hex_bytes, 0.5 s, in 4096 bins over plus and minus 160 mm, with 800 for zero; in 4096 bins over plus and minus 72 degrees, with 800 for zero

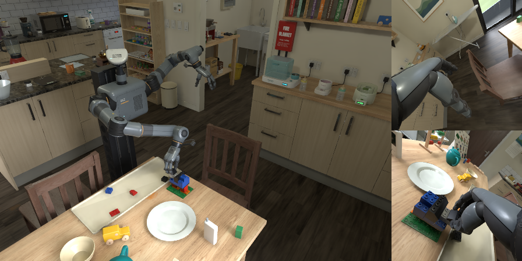R -128 988 1180, 0 100 -9, -56 -7 -82, 25, tips 16 28 123, 26 70 124, 6 70 124, -14 43 56. L 60 674 1668, 1 100 -1, -91 1 42, 96, tips 17 13 122, 29 -106 123, 6 -107 125, -18 -107 121. Base. Camera 1106, 0 52 85, 100 0 0

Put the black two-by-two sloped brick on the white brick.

8038137F27FC80280EE50800800800800800800800800800800800800800800800800800800000800800800800800800800800800800800800800800800
